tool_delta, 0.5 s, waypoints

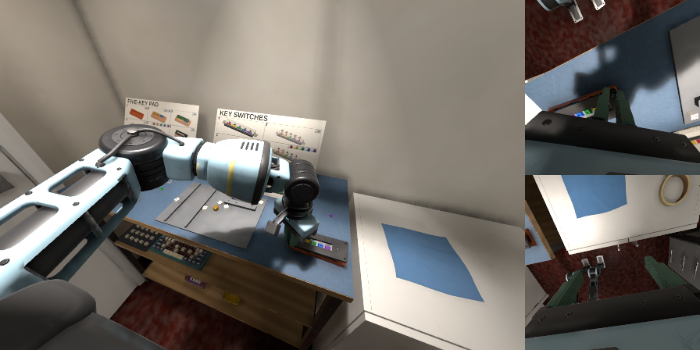R 454 270 81, 0 100 0, 95 0 -32, 110. L 79 435 284, 0 100 0, -55 0 84, 12. Base. Camera 471, 0 60 80, 100 0 0

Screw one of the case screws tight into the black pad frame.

R500500500 L501499500500500378500 B500500500
